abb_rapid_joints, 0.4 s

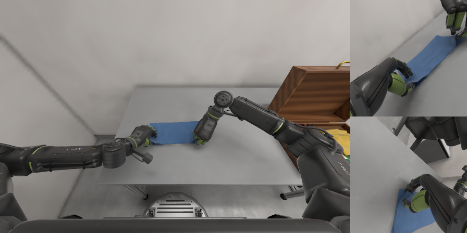R joints 60 41 -66 101 98 -89 -108, 404 -123 27, 28 20 -94, -90 39 -18, 19, tips 16 30 124, 23 64 125, 6 63 125, -10 40 66, -21 39 58. L joints 59 57 -94 138 1 -62 85, 394 112 26, 27 -18 -94, -91 28 -32, 19, tips 15 -30 124, 24 -64 125, 6 -64 125, -10 -41 63, -22 -39 59. Torso joints 344. Base. Head 0 49. Camera 100 0 530, 66 0 -75, 0 -100 0
T_ROB_R: MoveAbsJ [60.1,41.0,-65.7,101.3,98.2,-89.1,-107.9], vmax, fine, tool0;
T_ROB_R: g_MoveTo 18.9;
T_ROB_R: Set_thumb [15.5,29.9,124.0];
T_ROB_R: Set_index [23.1,64.1,125.3];
T_ROB_R: Set_middle [6.4,63.5,124.9];
T_ROB_R: Set_ring [-9.7,40.4,66.2];
T_ROB_R: Set_little [-21.3,39.5,58.3];
T_ROB_L: MoveAbsJ [59.2,57.4,-94.3,138.0,1.3,-62.2,85.4], vmax, fine, tool0;
T_ROB_L: g_MoveTo 18.8;
T_ROB_L: Set_thumb [14.9,-30.1,123.9];
T_ROB_L: Set_index [23.6,-64.0,124.9];
T_ROB_L: Set_middle [6.2,-63.8,125.2];
T_ROB_L: Set_ring [-10.2,-40.8,62.9];
T_ROB_L: Set_little [-21.5,-38.6,58.9];
Set_torso [344.2];
Set_base [0.0,0.0,0.0];
Set_head [-0.1,48.7];

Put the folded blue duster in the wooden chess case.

T_ROB_R: MoveAbsJ [59.9,41.5,-65.6,102.0,98.5,-89.1,-107.3], vmax, fine, tool0;
T_ROB_R: g_MoveTo 31.8;
T_ROB_R: Set_thumb [14.5,24.0,123.9];
T_ROB_R: Set_index [24.0,70.3,125.3];
T_ROB_R: Set_middle [6.4,70.5,124.8];
T_ROB_R: Set_ring [-9.8,40.4,66.4];
T_ROB_R: Set_little [-21.1,39.5,59.1];
T_ROB_L: MoveAbsJ [60.2,57.5,-94.2,138.3,3.8,-62.0,84.1], vmax, fine, tool0;
T_ROB_L: g_MoveTo 32.4;
T_ROB_L: Set_thumb [15.0,-23.1,124.0];
T_ROB_L: Set_index [23.5,-69.8,124.9];
T_ROB_L: Set_middle [6.3,-70.0,125.4];
T_ROB_L: Set_ring [-10.2,-40.7,65.7];
T_ROB_L: Set_little [-21.2,-38.7,59.3];
